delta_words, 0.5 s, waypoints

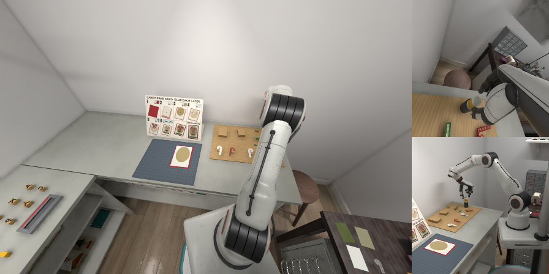R 483 642 618, -1 100 -1, 83 0 -55, 27, tips 21 32 177, 22 101 178, 9 61 106, -14 57 94, -30 55 85. Base. Camera 1566, 0 72 69, 100 0 0

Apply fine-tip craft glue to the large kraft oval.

R left 2 down 27 near 2 ccw 1 close 13t500511500i500490500m500500500r500500500l500500500 B500500500
